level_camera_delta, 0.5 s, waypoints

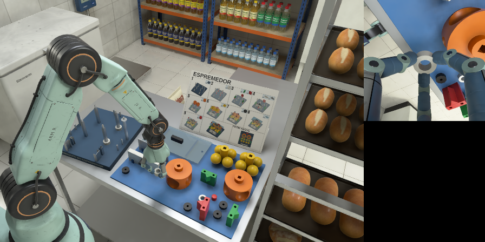R -87 891 724, 1 100 0, 100 -1 3, 24, tips 0 -19 145, 18 10 146, -17 9 145. Base. Camera 1022, 0 66 75, 100 -1 0

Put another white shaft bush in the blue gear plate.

R358453625500481501485t500522488i472483480m527487483
